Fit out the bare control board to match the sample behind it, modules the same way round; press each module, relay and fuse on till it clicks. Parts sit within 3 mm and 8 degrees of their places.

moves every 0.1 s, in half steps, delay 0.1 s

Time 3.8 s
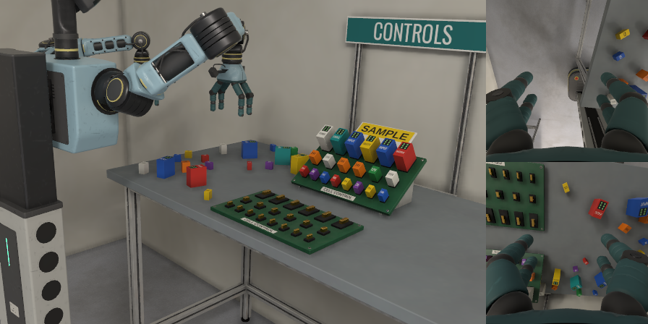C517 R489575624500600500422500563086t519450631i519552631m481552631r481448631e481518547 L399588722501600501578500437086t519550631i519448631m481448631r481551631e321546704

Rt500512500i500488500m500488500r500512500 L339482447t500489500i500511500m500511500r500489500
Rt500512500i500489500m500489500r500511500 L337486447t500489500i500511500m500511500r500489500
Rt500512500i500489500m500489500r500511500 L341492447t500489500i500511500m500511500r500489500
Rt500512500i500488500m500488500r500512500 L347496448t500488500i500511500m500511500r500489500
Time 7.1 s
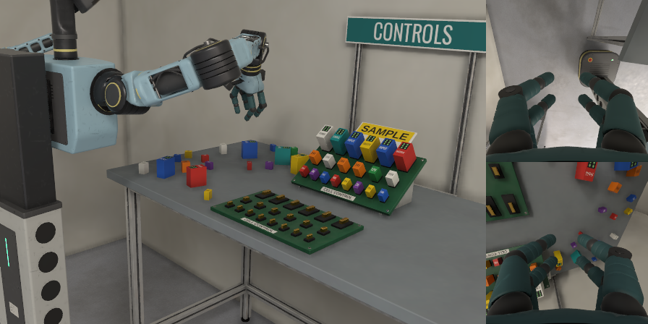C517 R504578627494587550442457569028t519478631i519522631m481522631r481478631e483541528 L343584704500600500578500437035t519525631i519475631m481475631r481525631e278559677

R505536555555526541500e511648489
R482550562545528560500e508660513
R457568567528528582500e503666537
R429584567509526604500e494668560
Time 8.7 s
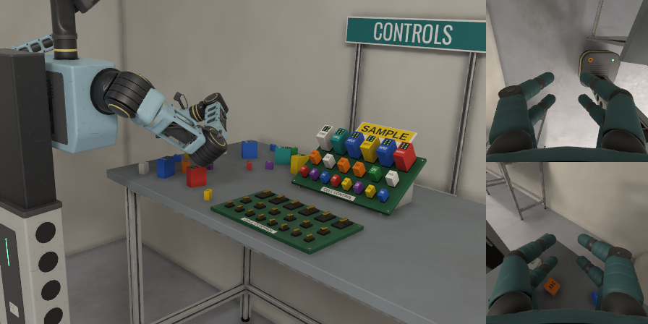C517 R422606681414550510506492599028t519478631i519522631m481522631r481478631e473590603 L343584704500600500578500437035t519525631i519475631m481475631r481525631e278559677

R498520544486486422500e476374590
R527514542492494420500e472380575
R549502541496500423500e468386558
R564490536498504425500e466390542
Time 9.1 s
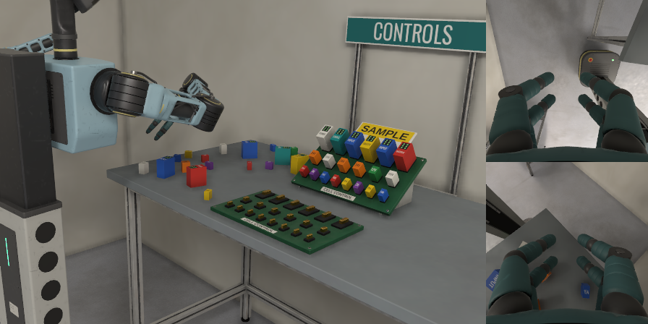C517 R422610689444583496496501600028t519478631i519522631m481522631r481478631e468569617 L343584704500600500578500437035t519525631i519475631m481475631r481525631e278559677

R572478535501508432500e465402536
R575468532504510438500e464412528
R571462527505510448500e467430518
R562462522506508456500e472446511
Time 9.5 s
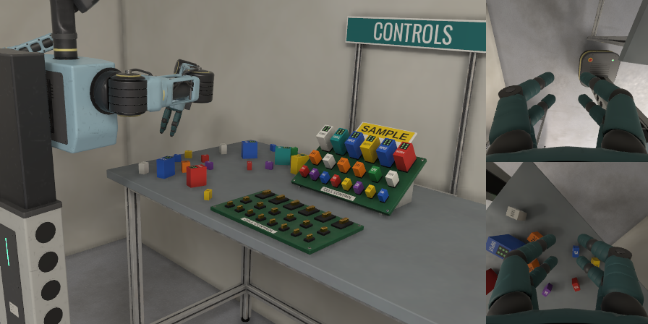C517 R435608695480598497501503600028t519478631i519522631m481522631r481478631e463554622 L343584704500600500578500437035t519525631i519475631m481475631r481525631e278559677

R551466515504508466500e477458509
R533474508505506476500e485474506
R520484503e492482503
hold
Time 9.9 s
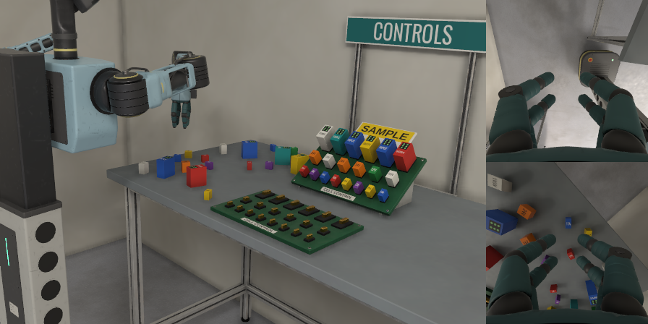C517 R444602698499600500506500600028t519478631i519522631m481522631r481478631e460548623 L343584704500600500578500437035t519525631i519475631m481475631r481525631e278559677

R502498498500500498500
hold
hold
hold
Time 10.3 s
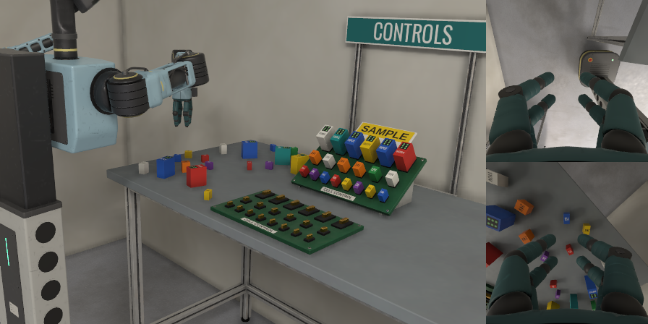C517 R444602699500600500506500600028t519478631i519522631m481522631r481478631e460547623 L343584704500600500578500437035t519525631i519475631m481475631r481525631e278558677

R501514496
R501534494
R501568494
R501594496
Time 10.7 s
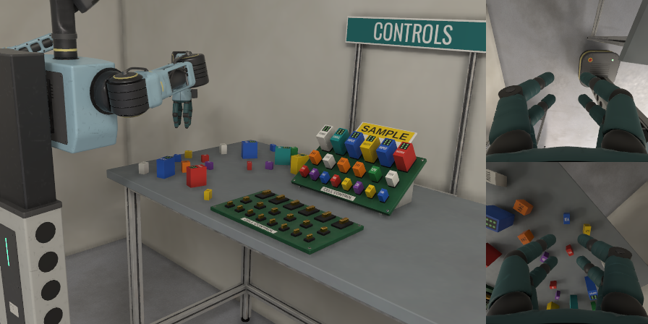C517 R444607698500600500506500600028t519478631i519522631m481522631r481478631e460550623 L343584704500600500578500437035t519525631i519475631m481475631r481525631e278558677

R501604496
R501598496
R501574496
R501552496
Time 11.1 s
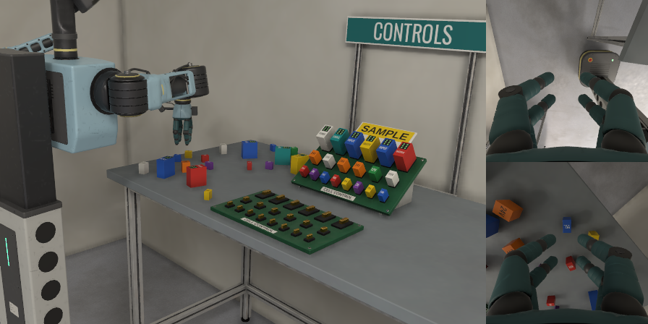C517 R444624698500600499506501600028t519478631i519522631m481522631r481478631e460559624 L343584704500600500578500437035t519525631i519475631m481475631r481525631e278559677

R501526496
hold
hold
hold
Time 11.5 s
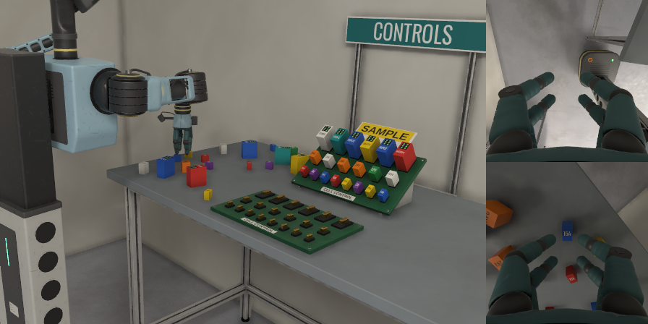C517 R444628698500600500506500600028t519478631i519522631m481522631r481478631e460561624 L343584704500600500578500437035t519525631i519475631m481475631r481525631e278559677

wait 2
R498514500
R496528501502502502500
R496534501e487516504
R498526500t500506500i500493500m500493500r500507500e489508505
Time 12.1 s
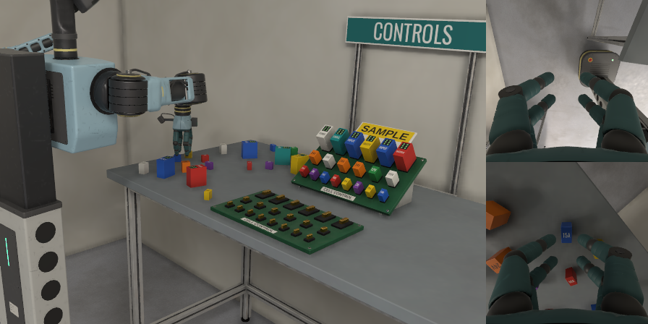C517 R444631699500600500506500600028t519478631i519522631m481522631r481478631e459563624 L343584704500600500578500437035t519525631i519475631m481475631r481525631e278559677

R498516498t500505499i500496499m500496499r500504499
R499508496t500511496i500483494m500483494r500517494
Rt500505500i500495500m500495500r500505500
Ri500497501m500497501r500503501
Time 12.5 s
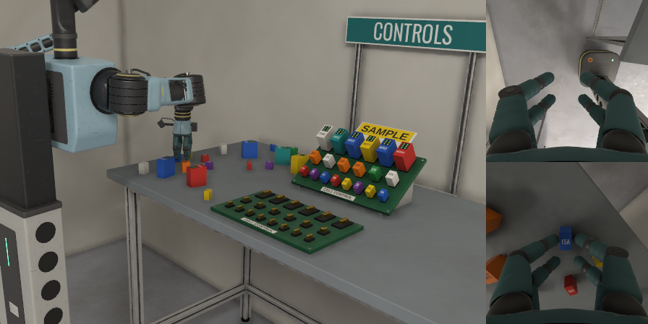C517 R443634699499600500507500600013t519485629i519514629m481513629r481487629e458563625 L343584704500600500578500437035t519525631i519475631m481475631r481525631e278558677

Rt500496501i500504501m500500502r500500502
Rt500503499i500494498m500495499r500505499
Rt500514494i500479490m500481490r500519490
Rt500524488i500466480m500469480r500531480
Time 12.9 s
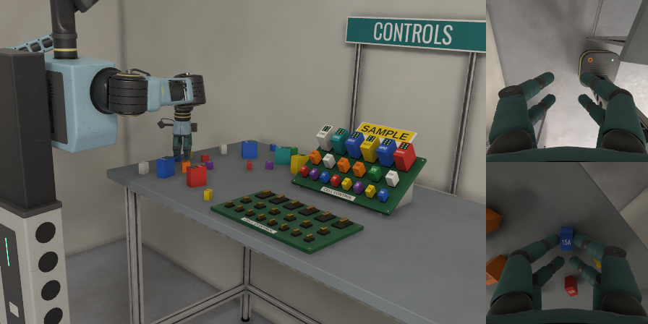C517 R444634699499600500507500600011t519486630i519513630m481507629r481493629e458563625 L343584704500600500578500437035t519525631i519475631m481475631r481525631e278558677

R501494496t500525487i500465478m500471480r500529480
R502480496i500465477
R507462491t500523488
R524452471500498500500
